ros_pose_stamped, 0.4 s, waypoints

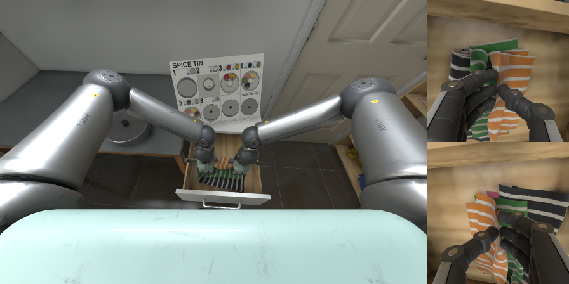R 407 -128 676, 19 0 -98, -98 3 -19, 0, tips 0 -8 144, 23 9 147, 0 9 146, -23 9 147. L 413 34 676, 17 1 -98, 98 -4 17, 0, tips 0 9 144, 23 -9 146, 0 -8 145, -23 -10 146. Base. Head 0 58. Camera 124 -1 1376, 53 0 -85, 0 -100 0
right_pose: {position: {x: 0.4067, y: -0.1282, z: 0.6765}, orientation: {x: -0.693, y: 0.715, z: -0.066, w: 0.070}}
right_gripper: {position: 0.0000}
right_thumb: {thumb_x: 0.0000, thumb_y: -0.0081, thumb_z: 0.1437}
right_index: {index_x: 0.0230, index_y: 0.0092, index_z: 0.1467}
right_middle: {middle_x: 0.0000, middle_y: 0.0093, middle_z: 0.1458}
right_ring: {ring_x: -0.0230, ring_y: 0.0094, ring_z: 0.1466}
left_pose: {position: {x: 0.4134, y: 0.0338, z: 0.6765}, orientation: {x: 0.718, y: 0.690, z: 0.065, w: 0.058}}
left_gripper: {position: 0.0000}
left_thumb: {thumb_x: 0.0000, thumb_y: 0.0085, thumb_z: 0.1441}
left_index: {index_x: 0.0230, index_y: -0.0091, index_z: 0.1463}
left_middle: {middle_x: 0.0000, middle_y: -0.0084, middle_z: 0.1454}
left_ring: {ring_x: -0.0230, ring_y: -0.0096, ring_z: 0.1463}
base: {forward: 0.0000, left: 0.0000, turn_left: 0.000}
head: {pan: 0.000, tilt: 1.012}

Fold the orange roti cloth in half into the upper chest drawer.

right_pose: {position: {x: 0.3929, y: -0.1278, z: 0.6594}, orientation: {x: -0.695, y: 0.717, z: -0.043, w: 0.047}}
right_thumb: {thumb_x: 0.0000, thumb_y: -0.0064, thumb_z: 0.1431}
right_index: {index_x: 0.0230, index_y: 0.0091, index_z: 0.1467}
right_middle: {middle_x: 0.0000, middle_y: 0.0026, middle_z: 0.1429}
right_ring: {ring_x: -0.0230, ring_y: 0.0091, ring_z: 0.1465}
left_pose: {position: {x: 0.3988, y: 0.0335, z: 0.6590}, orientation: {x: 0.720, y: 0.692, z: 0.037, w: 0.036}}
left_thumb: {thumb_x: 0.0000, thumb_y: 0.0058, thumb_z: 0.1430}
left_index: {index_x: 0.0230, index_y: -0.0093, index_z: 0.1452}
left_middle: {middle_x: 0.0000, middle_y: -0.0030, middle_z: 0.1428}
left_ring: {ring_x: -0.0230, ring_y: -0.0092, ring_z: 0.1455}
base: {forward: -0.0002, left: -0.0002, turn_left: 0.000}
head: {pan: 0.002, tilt: 1.012}
